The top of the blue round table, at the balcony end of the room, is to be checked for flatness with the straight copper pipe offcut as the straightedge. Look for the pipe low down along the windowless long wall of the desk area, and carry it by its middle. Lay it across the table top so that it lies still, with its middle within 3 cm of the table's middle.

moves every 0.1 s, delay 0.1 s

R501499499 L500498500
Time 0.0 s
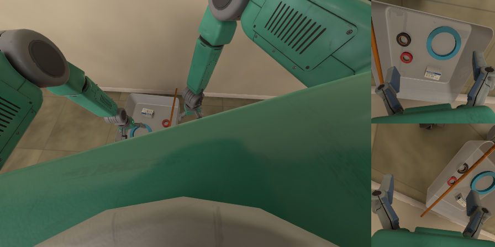C569 R507665330500600500404500472116e526528336 L418681314500600500404500472116e419542304 E483569

hold
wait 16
E506489
E521464
E540432
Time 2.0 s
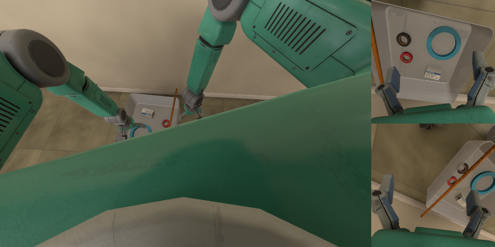C568 R508665329500600500404500473116e527529335 L419681315500600500404500473116e420543304 E484568

E555408
E558402
E547420
L500499499 E529451
hold
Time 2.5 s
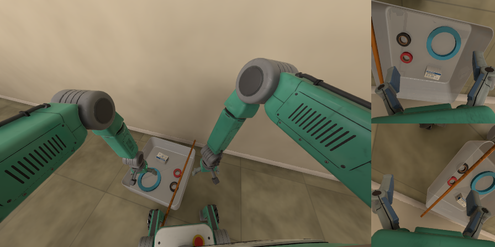C543 R530672316500600500400500497116e549535317 L440688324500600500400500497116e438549313 E498543

hold
hold
hold
hold
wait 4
R500503499e499506500 L500503500e500507500
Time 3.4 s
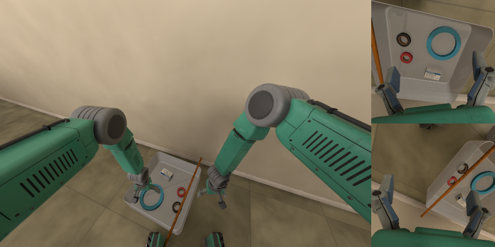C541 R532673314500600500400500500116e552536314 L443689325500600500400500500116e441550314 E500540

R500512499e499514500 L500512500e500515500
R501520498e499522500 L501520499e500523500
R501523498e499525500 L501523499e500526500
R500522499e499525500 L500522500e499525500
R500519499e499522500 L500519500e499522500
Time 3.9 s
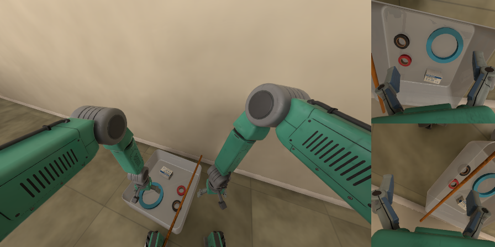C540 R532673314500600500400500500116e552536314 L443689325500600500400500500116e441550314 E500540

R500512499e500514500 L500511500
Re500505500
hold
L500499499
hold
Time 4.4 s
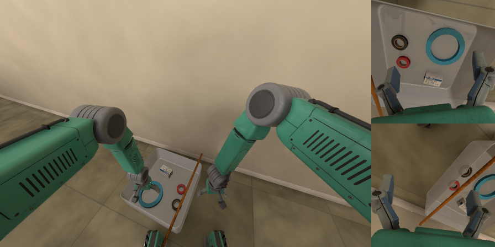C541 R532672314500600500400500500116e552536314 L443688325500600500400500500116e441550314 E500540

R501499499
R497499501500501500460
R489501505501503501460e501506500
R480503510501506501460e505513501
R471506514500510501500
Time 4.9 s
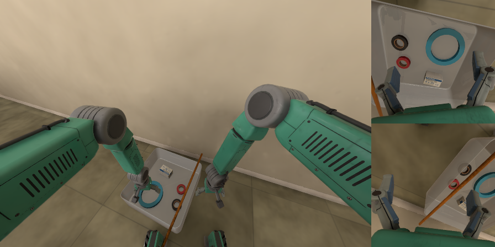C540 R528673317499600501400499505116e553537314 L443688325500600500400500500116e441549314 E500540

R464507517500512501500
R461507520501512502460
R463510519501512502460
R464514519501512502460
R467520517501512502460
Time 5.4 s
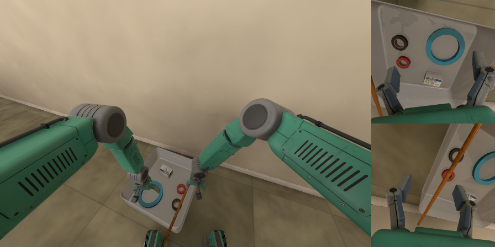C541 R509678327497600501404497526076e550550313 L443687325500600500400500500116e441548314 E500540

R472527514501512502460
R481528509501510502468
R491522504501507501500e492530486
R497513501501504501500e495517490
R499505500501502501500
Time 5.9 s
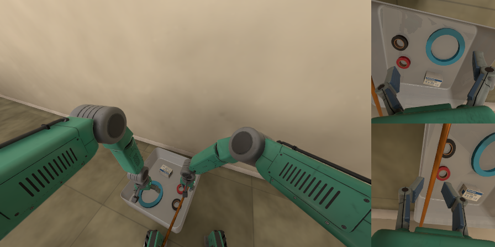C540 R500691331496600502409495541035e546568307 L443689325500600500400500500116e441550314 E500540

hold
hold
hold
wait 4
R501497500
hold
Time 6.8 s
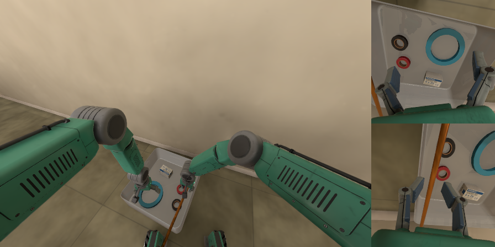C541 R500692331495600502409495542035e546568307 L443689325500600500400500500116e441550314 E500540

hold
R500498499
hold
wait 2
R500513500
R499527501
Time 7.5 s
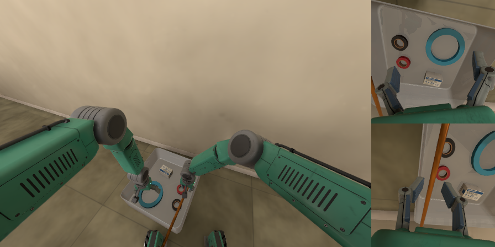C541 R500692332495600502409495542035e546570306 L443689325500600500400500500116e441550314 E500540

R498534499
R498529501
R499522500
R500513500
R500505499
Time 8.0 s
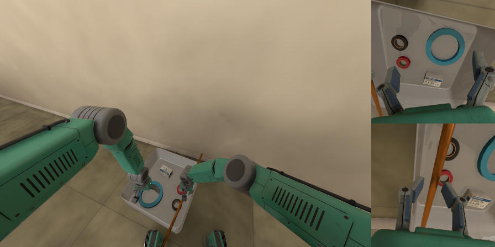C541 R499707332495600502409495542035e543589294 L443689325500600500400500500116e441550314 E500540

hold
hold
R500498500501500500465
hold
hold
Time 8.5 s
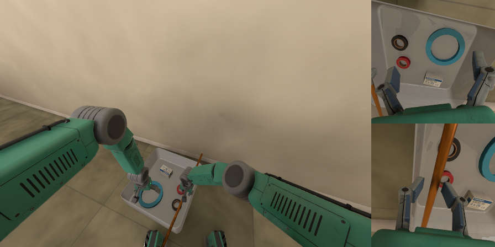C540 R499708332495600503409495542035e542589294 L443689325500600500400500500116e441550314 E500540

hold
hold
hold
hold
hold
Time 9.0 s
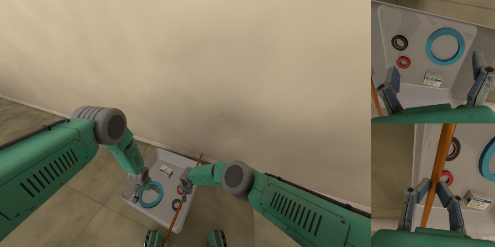C540 R499708332495600503409495542014e542589294 L443689325500600500400500500116e441550314 E500540

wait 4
Le505501499
hold
hold
hold
Le505502499
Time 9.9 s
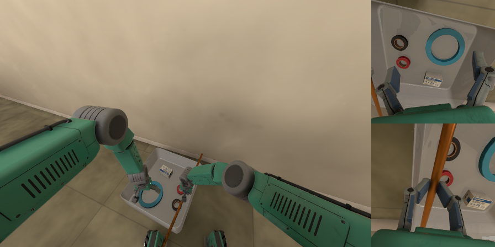C540 R499708332495600503409495542014e542589294 L443689325500600500400500500116e442550314 E500540

hold
hold
Le509502498
hold
Le512502497
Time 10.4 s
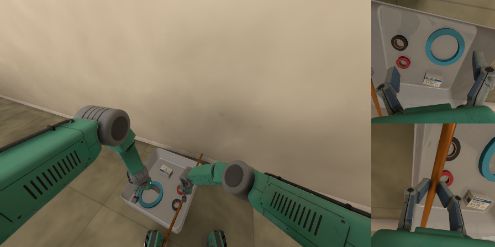C540 R499708332495600503409495542014e542589294 L443689325500600500400500500116e444550314 E500540

Le516504496
R501496499 L500497499500500500460e516502496
R501491500 L502494497500500500460e506498499
R504485502 L504490495501500500460e497490502
R511480506 L507483491501500501460e487484506
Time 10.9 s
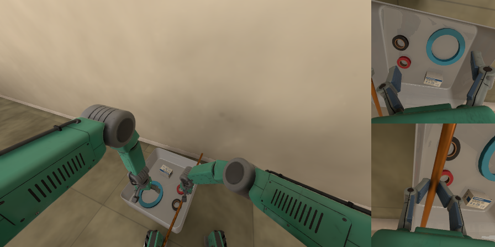C541 R500706332495600503409494542014e544585297 L444687324500600500400500500092e447548313 E500540

R517476509 L509478487500500501460
R518471511 L511474487500500500468e477477506
R514467508 L511475485e483479504
R509463504 L512474486e491479503
R503460501499500499500 L512475486
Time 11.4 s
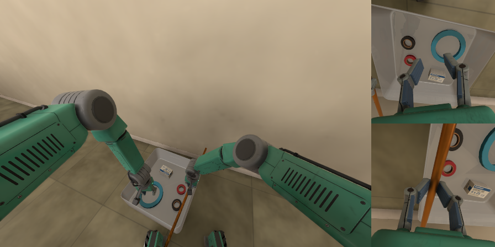C541 R507691337495600503409494542014e552568308 L449675318500600500400500500040e435537316 E500540

R501454500e502456514 L512475487
R501449500e503451512 L511475487
R501446499e505453511 L511475487
R500447499499500499500e507454507 L511475487
R501447500 L511475487
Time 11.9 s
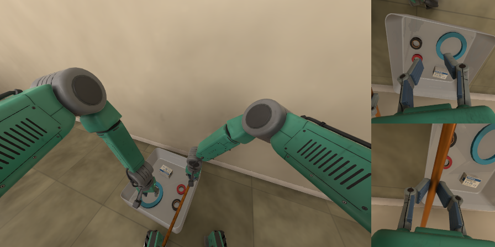C541 R507666336496600502409496542014e554542314 L456662312500600500400500500040e434526316 E500540

R502446500499500499500 L511475488
R502446499499500499500 L512476487
R504448498 L512476487
R511450496500500499500e514460496 L512475487e505480496
R519454492500500499500e518459494 L511475488e504481495
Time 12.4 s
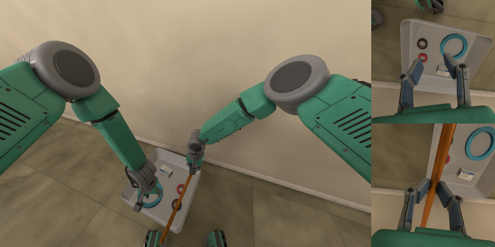C541 R510640336498600501409498542014e560519314 L462650306500600500400500500040e436515313 E500540

R529461487e523463493 L511475488e501482495
R535470483499500499500e527469492 L511476487e503482495
R538478483499500499500e527474492 L511475488
R535485484 L512476488
R526491488 L511478489
